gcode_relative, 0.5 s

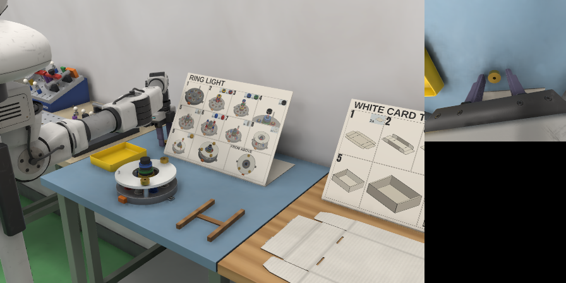R 901 202 17, 1 -9 -100, 99 17 -1, 45. Base. Camera -219 -927 668, 72 58 -38, 62 -78 -2

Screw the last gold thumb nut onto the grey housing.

G91 G1 X0.0 Y0.6 Z-1.7 A0.0 B0.0 C0.0 S5.3
